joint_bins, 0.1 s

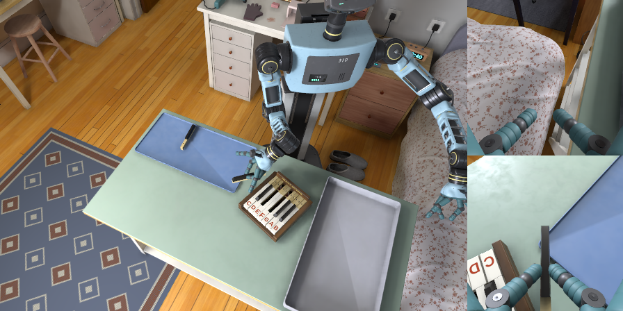R joints 1 -10 -3 122 -56 -104 147, 402 -349 118, 12 -69 -72, -98 -18 0, 112, tips 19 -88 118, 19 88 118, -19 10 132, -19 -10 132. L joints 38 51 -35 79 -121 48 -90, 663 367 124, 70 -15 -69, -20 -98 1, 112, tips 19 88 119, 19 -88 119, -19 -17 132, -19 17 131. Torso joints 736. Base. Camera 1061 -457 1254, -55 5 -83, 9 100 0

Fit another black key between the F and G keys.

132 129 120 122 132 132 126 255 128 128 128 128 128 128 128 128 128 128 128 128 128 128 128 128 128 128 128 255 128 128 128 128 128 128 128 128 128 128 128 128 128 128 128 128
